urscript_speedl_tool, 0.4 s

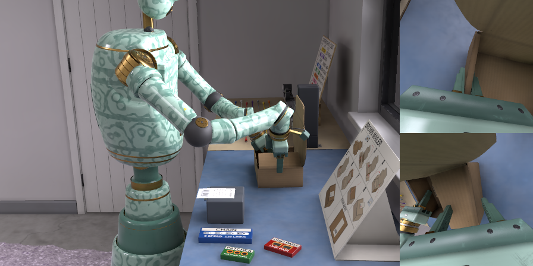R 247 608 1702, 4 91 42, -2 42 -91, 68. L 273 677 1922, 56 83 -2, -4 1 -100, 9. Base. Camera 702, -1 28 96, 100 4 0

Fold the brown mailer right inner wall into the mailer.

speedl(in_tool([0.016, 0.004, 0.075, -0.47, 0.39, -0.12]), a=5) # right
rq_move(125) # right
speedl(in_tool([0.000, 0.000, 0.000, 0.00, 0.00, 0.00]), a=5) # left
rq_move(254) # left
set_base([0.000, 0.000, 0.000])
